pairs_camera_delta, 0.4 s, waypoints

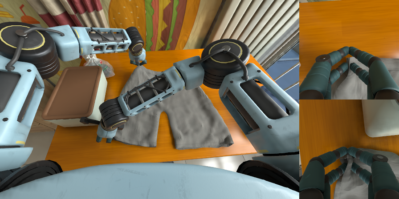R -193 143 487, -42 47 78, 3 -85 53, 0, tips 19 -10 128, 19 6 127, -19 8 128, -19 -8 128. L -62 -228 659, 0 3 100, 100 1 -1, 0, tips 19 4 131, 19 -5 132, -19 -9 131, -19 8 130. Base. Head 0 58. Camera 532, 0 -53 -85

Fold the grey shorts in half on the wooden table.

R: position x=+11 y=-20 z=-31 rotation rx=-0.1 ry=+3.0 rz=+2.4 thumb thumb_x=+0 thumb_y=+5 thumb_z=-1 index index_x=+0 index_y=-8 index_z=-3 middle middle_x=+0 middle_y=-11 middle_z=-4 ring ring_x=+0 ring_y=+9 ring_z=-4 | L: position x=+0 y=+0 z=+0 thumb thumb_x=+0 thumb_y=-24 thumb_z=-15 index index_x=+0 index_y=+36 index_z=-27 middle middle_x=+0 middle_y=+33 middle_z=-22 ring ring_x=+0 ring_y=-30 ring_z=-20 | base forward=+0 left=+0 turn_left=+0.0
